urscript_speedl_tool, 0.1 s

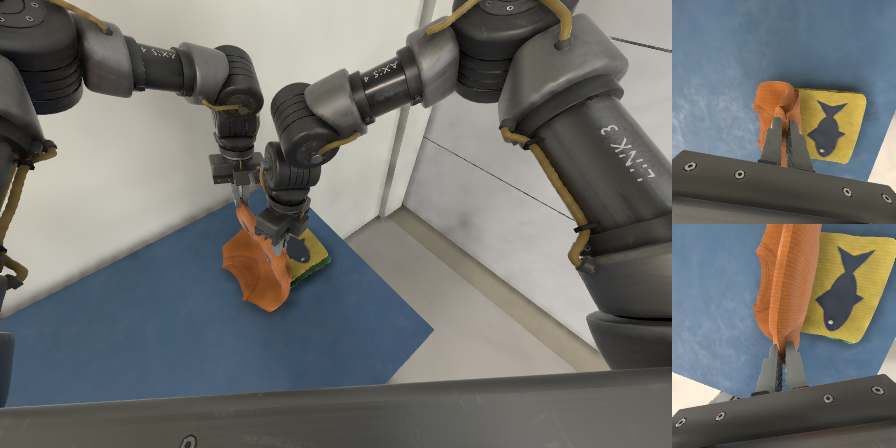R -122 453 283, -25 96 -13, 44 23 87, 7. L -233 454 415, -18 97 -18, 88 24 41, 7. Base. Head -3 53. Camera 1445, 0 80 61, 100 0 0

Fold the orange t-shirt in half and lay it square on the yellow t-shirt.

speedl(in_tool([0.039, -0.071, -0.038, 0.07, 0.10, -0.14]), a=5) # right
rq_move(240) # right
speedl(in_tool([-0.024, -0.076, -0.041, 0.03, -0.06, 0.11]), a=5) # left
rq_move(240) # left
set_base([0.000, 0.000, 0.00])
set_head([0.00, 0.00])
